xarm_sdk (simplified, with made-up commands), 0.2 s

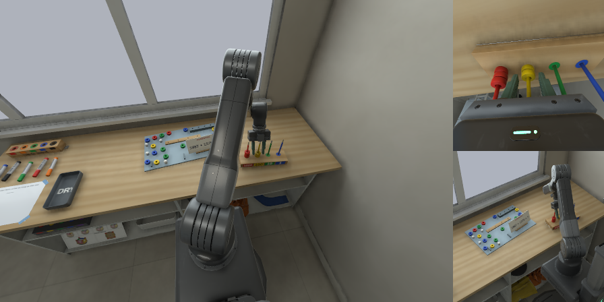R 463 -305 65, -42 5 -91, -11 -99 0, 42. Base. Head -11 49. Camera -91 -17 764, 64 -13 -76, -20 -98 0
arm.set_servo_cartesian([462.9, -304.9, 64.6, -180.0, 25.1, -6.3])
arm.set_gripper_position(327)
base.move(0.0, 0.0, 0.0)
head.move(-11.5, 48.9)

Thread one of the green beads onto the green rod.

arm.set_servo_cartesian([463.1, -304.7, 76.1, -180.0, 25.1, -6.3])
